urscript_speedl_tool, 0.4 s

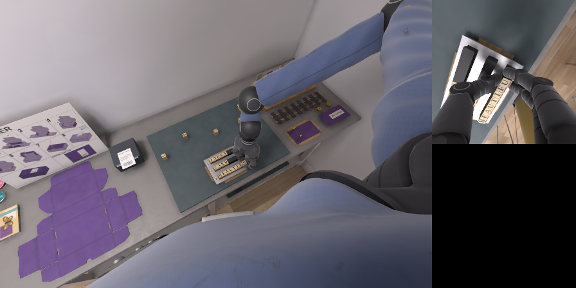R 128 837 380, 4 100 -4, 79 -5 -61, 6, tips 0 -15 176, 15 7 177, -15 20 178. Head -19 60. Camera 897, 0 87 49, 100 0 0

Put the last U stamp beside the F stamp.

speedl(in_tool([0.000, -0.001, 0.001, 0.00, 0.00, 0.00]), a=5)
rq_move(232)
set_thumb([0.000, -0.015, 0.003])
set_index([0.000, 0.009, 0.000])
set_middle([0.000, 0.024, 0.001])
set_head([0.00, 0.00])
